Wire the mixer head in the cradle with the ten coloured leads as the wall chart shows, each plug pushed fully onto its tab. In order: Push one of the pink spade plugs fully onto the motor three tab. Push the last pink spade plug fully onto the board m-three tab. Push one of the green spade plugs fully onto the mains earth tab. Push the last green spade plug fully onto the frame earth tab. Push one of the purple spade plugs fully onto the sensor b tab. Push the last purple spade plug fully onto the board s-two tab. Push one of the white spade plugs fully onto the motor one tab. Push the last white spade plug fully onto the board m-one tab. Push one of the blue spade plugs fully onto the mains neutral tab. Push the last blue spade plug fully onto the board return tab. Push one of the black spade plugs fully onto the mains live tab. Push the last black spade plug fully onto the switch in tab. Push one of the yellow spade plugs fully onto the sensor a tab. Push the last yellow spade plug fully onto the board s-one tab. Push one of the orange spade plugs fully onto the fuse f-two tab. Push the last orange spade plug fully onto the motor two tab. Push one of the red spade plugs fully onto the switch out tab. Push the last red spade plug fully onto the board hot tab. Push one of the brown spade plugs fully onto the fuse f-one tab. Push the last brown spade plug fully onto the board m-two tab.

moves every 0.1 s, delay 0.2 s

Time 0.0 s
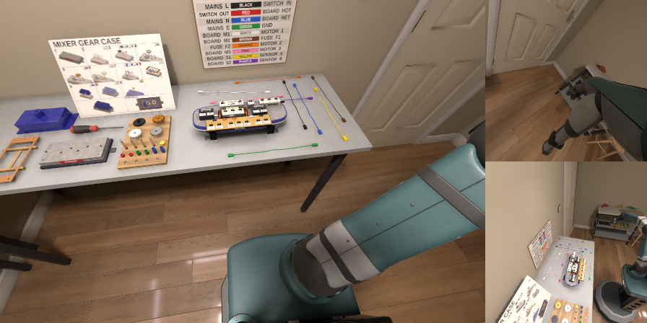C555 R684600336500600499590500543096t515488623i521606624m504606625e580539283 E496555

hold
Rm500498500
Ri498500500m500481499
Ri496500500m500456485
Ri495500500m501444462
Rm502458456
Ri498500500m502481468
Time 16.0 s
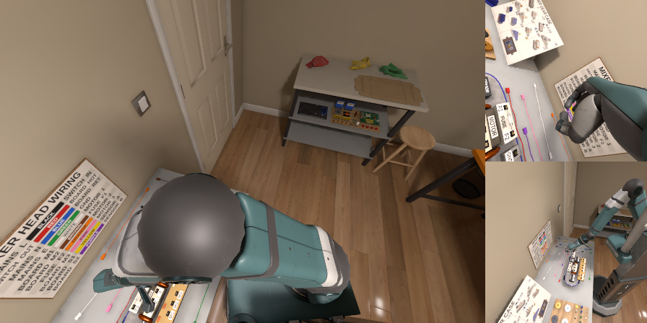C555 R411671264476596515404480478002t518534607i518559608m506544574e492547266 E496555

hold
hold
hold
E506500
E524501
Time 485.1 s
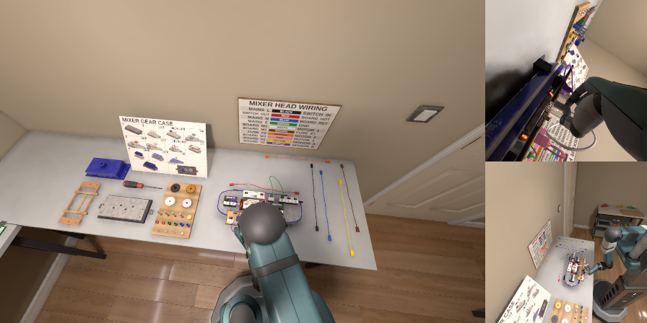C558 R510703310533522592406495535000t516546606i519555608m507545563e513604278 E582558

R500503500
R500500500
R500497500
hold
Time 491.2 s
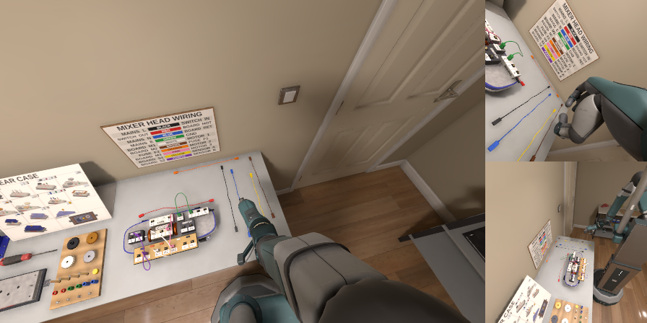C558 R509671304509596527455480587008t518530606i518563607m507544574e527541239 E582558

R497500500 B506500498
B505500505
B510500512
B516500518
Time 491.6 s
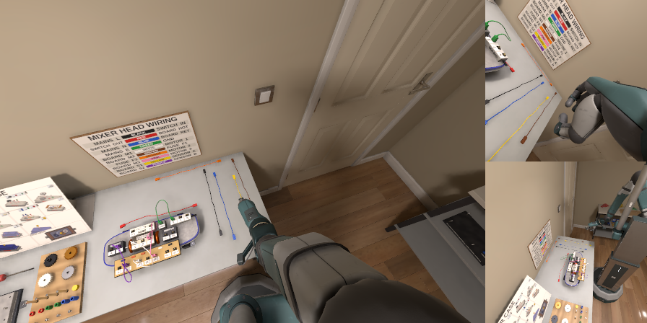C558 R509671304509596527455480587008t518530606i518563607m507544574e527541240 E582558

B522500525
B528500532
R499500499 B534501539
B539501545
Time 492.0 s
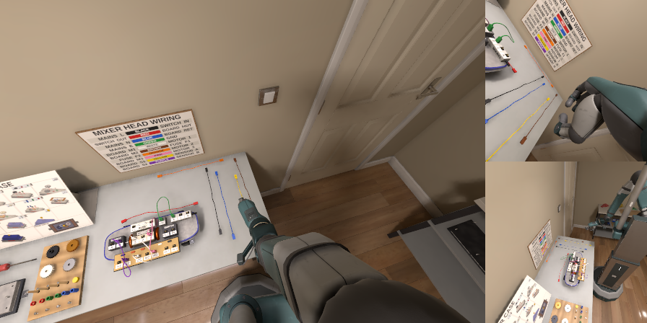C558 R509671304509596527455480587008t518530606i518563607m507544574e527541240 E582558

B543502549
B547502553
R499500500 B552503558
B556503562
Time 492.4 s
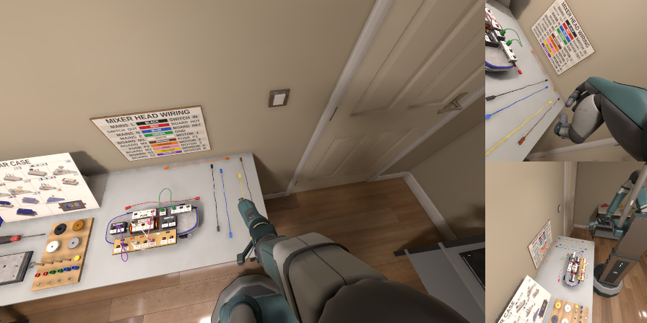C558 R509671304509596527455480587008t518530606i518563607m507544574e527541240 E582558

B560504567
B563504570
B566505573
B568505575
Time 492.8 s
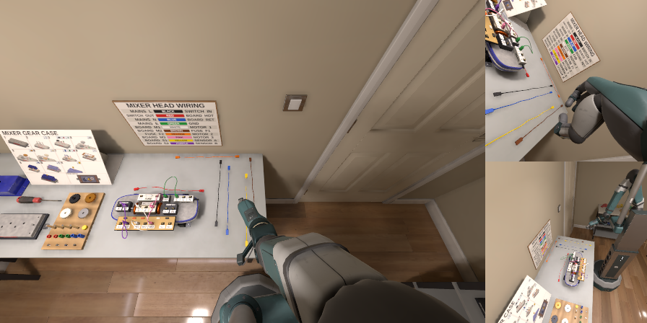C558 R509671304509596527455480587008t518530606i518563607m507544574e527541240 E582558

B570505577
B573506578
B574506580
B575506580
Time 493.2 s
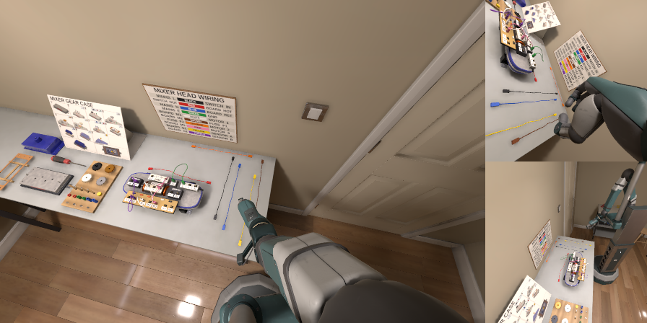C558 R509671304509596527455480587008t518530606i518563607m507544574e528541240 E582558

B575506580
B575506581
B575506580
B575506580
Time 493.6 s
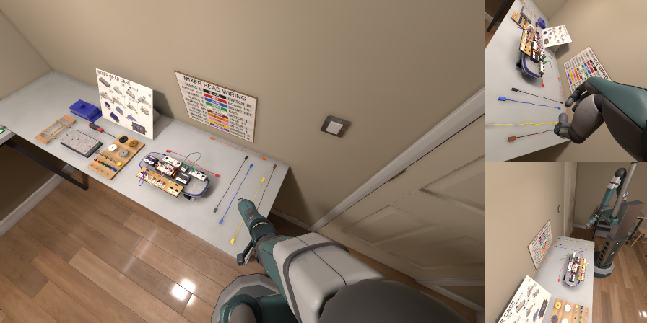C558 R509671304509596527455480587008t518530606i518563607m507544574e530541241 E582558

B573506578
B572506577
B570506574
B567505571
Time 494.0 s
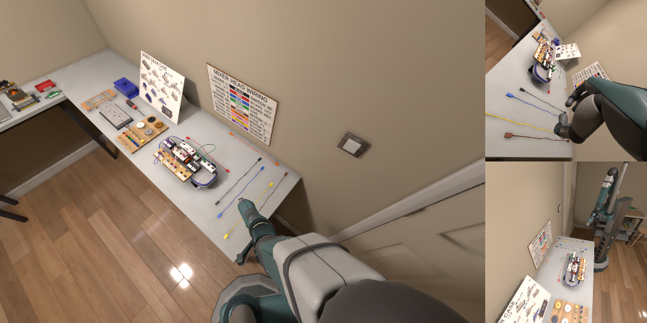C558 R509671304509596527455480587008t518530606i518563607m507544574e527541240 E582558

B564505567
B561505565
B557505561
B553504556
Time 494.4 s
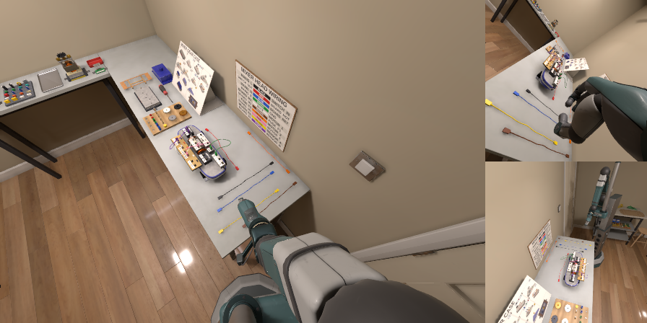C558 R509671304509596527455480587008t518530606i518563607m507544574e527541240 E582558

B549504550
B545503545
B541503539
B535502533
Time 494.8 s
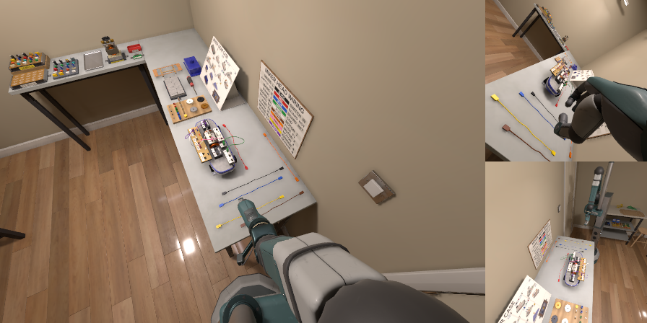C558 R509671304509596527455480587008t518530606i518563607m507544574e527541240 E582558

B530502527
R499500500 B525501521
B520501515
R501500500 B514501509
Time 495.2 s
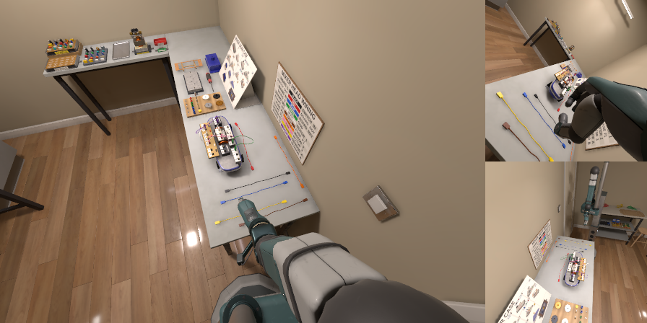C558 R509671304509596527455480587008t518530606i518563607m507544574e527541240 E582558

B508501505
hold
hold
hold
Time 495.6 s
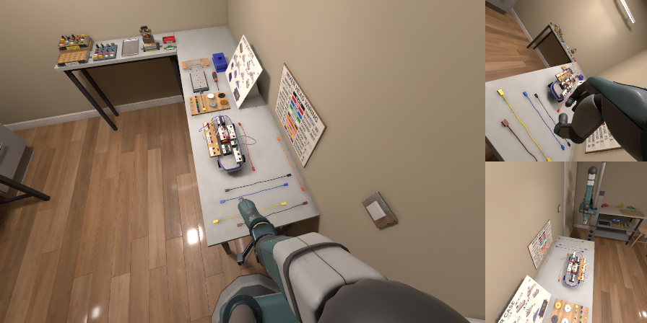C558 R509671304509596527455480587008t518530606i518563607m507544574e527541240 E582558

hold
hold
hold
hold
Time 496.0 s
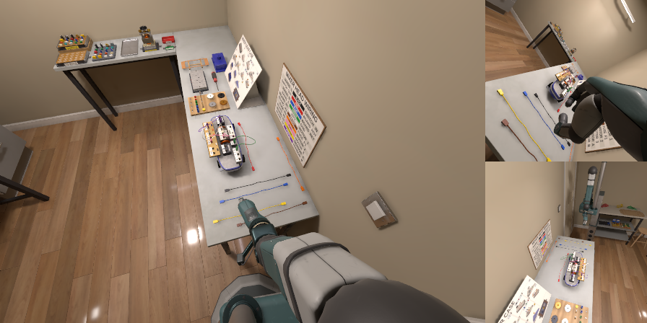C558 R509671304509596527455480587008t518530606i518563607m507544574e528541240 E582558

hold
hold
R495504508498502502500t500504500i500498500 B500500500
R490508517495505505500t500507497i501494497m500500498
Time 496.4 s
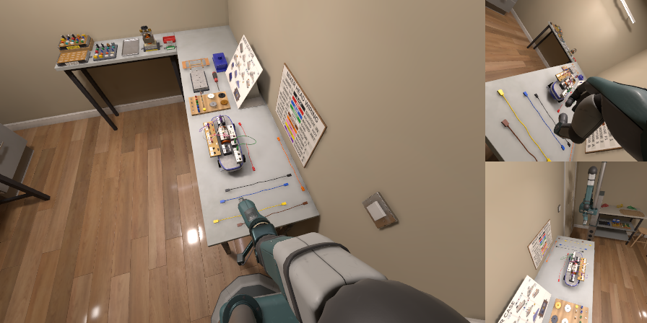C558 R509671304509596527455480587008t518530606i518563607m507544574e528541240 E582558

R484513528492508508500t500504500i500496500m499500500
R479516535490510510500t501508496i502492496m500500499
R475520541489512511500t500500502i500500502m500500501
R474523543489513511500t501505497i501494497m500500499
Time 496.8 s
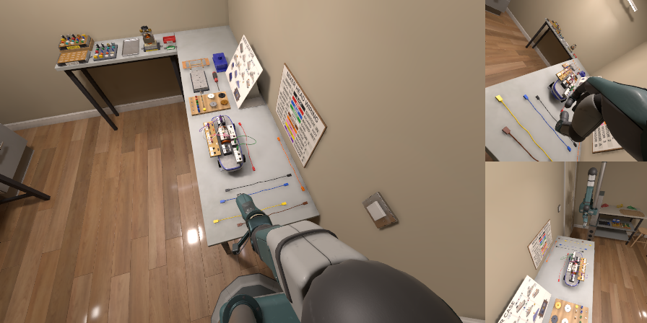C558 R505674311504598520462483591001t518535605i518559606m506543573e526545244 E582558

R475529540490512510500t500496502i499502502m500500501
R477536536492510508500i499503501
R482543528494508506500t499496502
R487548521497505504500
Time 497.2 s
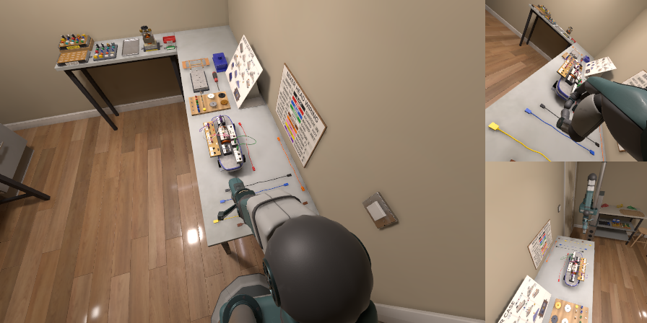C558 R493686329489599502483496598000t518537605i519556606m506543574e519561260 E582558

R492547514499502502500i500501501
R495543508i500500501
R496536505
R497530504
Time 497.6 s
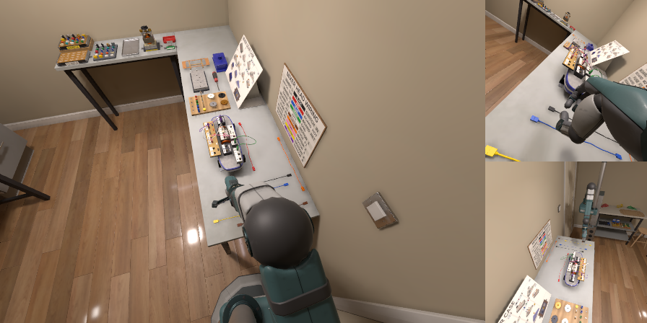C558 R487704337485599498489501599002t518535606i518559607m506543574e516575268 E582558

R498522503
R499515502
R500507501
hold
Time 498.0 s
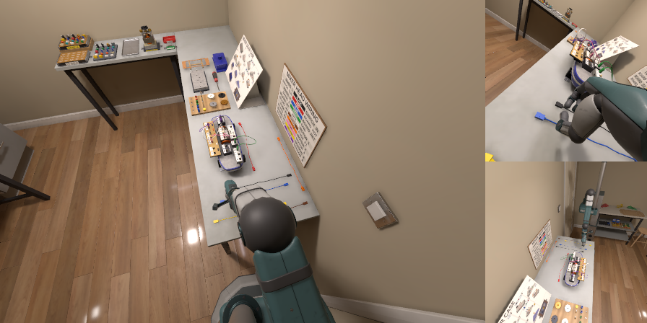C558 R486717339484599498489501599002t517534606i518559608m506543574e514587273 E582558

hold
R499506499
R497514499500499500500
R496521498
